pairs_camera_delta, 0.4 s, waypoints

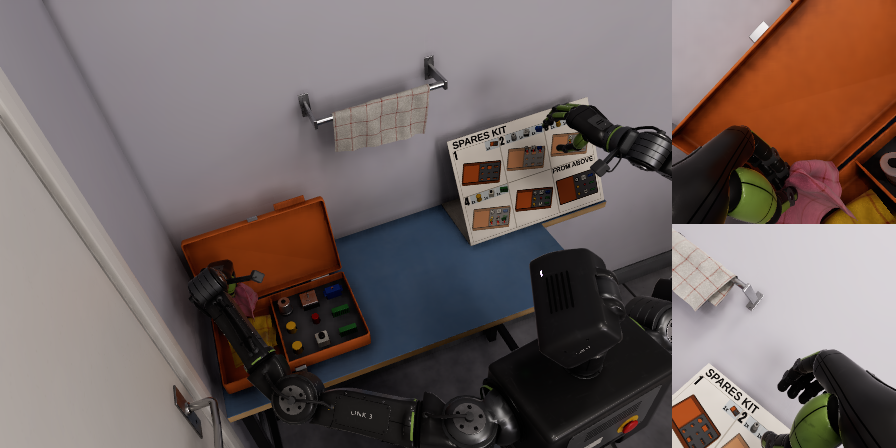R 509 -206 1250, -26 12 96, -48 -88 -3, 46, tips 15 16 125, 21 77 125, 4 77 125, -13 78 122, -28 80 109. L -258 166 1340, 7 61 79, 19 77 -61, 0, tips 15 -39 123, 20 -53 125, 4 -53 125, -13 -48 122, -28 -49 109. Base. Camera 1152, -15 -70 -69

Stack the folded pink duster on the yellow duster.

R: position x=+0 y=+0 z=+0 rotation rx=+0.0 ry=+0.0 rz=+0.1 grip=+1 thumb thumb_x=+0 thumb_y=+0 thumb_z=+0 index index_x=+0 index_y=+1 index_z=+0 little little_x=+0 little_y=+0 little_z=+0 | L: position x=+5 y=+15 z=+19 rotation rx=+1.6 ry=-0.9 rz=-0.8 grip=+1 thumb thumb_x=+2 thumb_y=-18 thumb_z=-7 index index_x=+0 index_y=+12 index_z=-5 middle middle_x=+0 middle_y=+5 middle_z=-3 ring ring_x=+0 ring_y=-1 ring_z=+0 little little_x=+0 little_y=+0 little_z=+0
